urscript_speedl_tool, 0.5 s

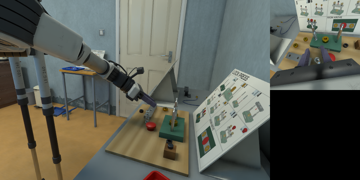R 85 238 595, 81 58 7, 8 -1 -100, 37. Base. Camera 352, 1 29 96, 100 -4 0

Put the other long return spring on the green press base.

speedl(in_tool([-0.039, -0.003, -0.030, 0.00, -0.01, 0.00]), a=5)
rq_move(169)
set_base([0.000, 0.000, 0.000])
